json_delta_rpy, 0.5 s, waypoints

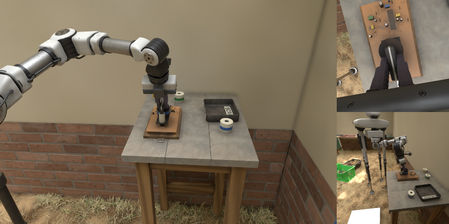R 760 98 105, 13 31 -94, 93 -36 1, 15. Camera 590 -670 496, 21 85 -47, 97 -26 -3

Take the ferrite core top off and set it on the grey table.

{"arm": {"position": {"x": 36.1, "y": -20.0, "z": 40.0}, "rotation": {"roll": -0.1, "pitch": 0.0, "yaw": 0.2}, "grip": 0.00}}
